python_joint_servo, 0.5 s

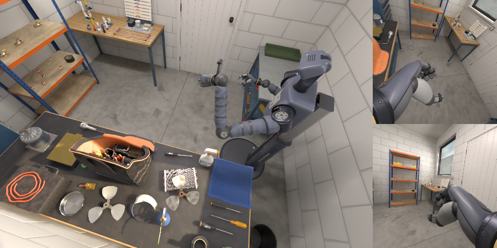R joints -37 13 23 137 51 -21 6, 408 -305 286, 73 36 -58, 69 -38 62, 18, tips 15 24 125, 15 70 125, 6 44 74, -10 40 66, -21 39 59. L joints 65 33 -25 105 62 -94 84, 585 128 539, 8 -76 -65, -94 -28 22, 49, tips 15 -15 124, 21 -79 125, 4 -79 126, -12 -80 122, -27 -82 109. Torso joints 758. Base. Camera 330 946 1250, 23 -49 -84, -87 -50 5
right.servo_j([-0.647, 0.233, 0.407, 2.382, 0.896, -0.364, 0.108])
right.gripper.move(0.018)
right.move_thumb(0.015, 0.024, 0.125)
right.move_index(0.015, 0.070, 0.125)
right.move_middle(0.006, 0.044, 0.074)
right.move_ring(-0.010, 0.040, 0.066)
right.move_little(-0.021, 0.039, 0.059)
left.servo_j([1.133, 0.573, -0.438, 1.830, 1.082, -1.634, 1.465])
left.gripper.move(0.049)
left.move_thumb(0.015, -0.015, 0.124)
left.move_index(0.021, -0.079, 0.125)
left.move_middle(0.004, -0.079, 0.126)
left.move_ring(-0.012, -0.080, 0.122)
left.move_little(-0.027, -0.082, 0.109)
torso.move(0.758)
base.move(0.000, 0.000, 0.000)

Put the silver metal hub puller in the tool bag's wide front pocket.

right.servo_j([-0.644, 0.232, 0.406, 2.381, 0.894, -0.366, 0.109])
right.move_index(0.015, 0.070, 0.126)
right.move_little(-0.021, 0.039, 0.060)
left.servo_j([1.133, 0.573, -0.438, 1.827, 1.082, -1.633, 1.463])
left.move_index(0.021, -0.080, 0.125)
left.move_ring(-0.012, -0.079, 0.122)
base.move(0.136, 0.004, 0.060)
